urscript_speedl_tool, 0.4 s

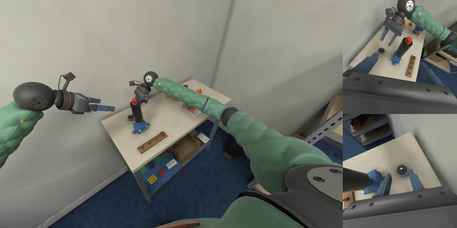R -232 533 613, -55 77 -32, -50 0 87, 46. L -292 361 431, 54 62 57, 79 -14 -60, 110. Base. Camera 1421, 0 69 72, 100 0 0

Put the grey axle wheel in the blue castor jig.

speedl(in_tool([-0.010, 0.003, 0.049, 0.00, 0.00, 0.00]), a=5) # right
rq_move(202) # right
speedl(in_tool([0.000, 0.000, 0.000, 0.00, 0.00, 0.00]), a=5) # left
rq_move(0) # left
set_base([0.000, 0.000, 0.000])
